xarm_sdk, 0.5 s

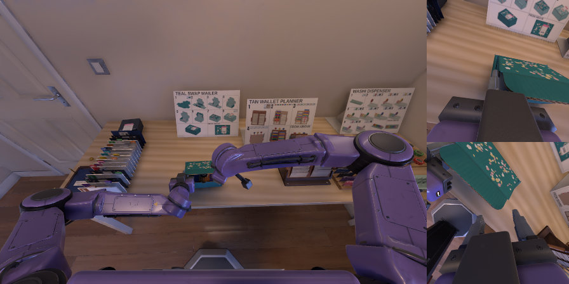R 425 -33 191, 33 5 -94, 83 -49 27, 63. L 467 131 113, 83 5 -55, 8 -100 2, 2. Base. Head 0 48. Camera 129 0 712, 67 0 -74, 0 -100 0
right.set_servo_cartesian([425.4, -32.9, 191.3, 164.0, -11.6, 63.0])
right.set_gripper_position(572)
left.set_servo_cartesian([466.8, 130.9, 112.8, 177.8, -56.7, 6.4])
left.set_gripper_position(17)
base.move(0.0, 0.0, 0.0)
head.move(0.0, 47.9)

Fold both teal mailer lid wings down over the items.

right.set_servo_cartesian([394.8, 10.6, 178.7, 167.9, -0.2, 93.2])
right.set_gripper_position(850)
left.set_servo_cartesian([467.0, 131.3, 112.9, 177.4, -56.8, 6.7])
left.set_gripper_position(0)
head.move(-0.1, 47.8)
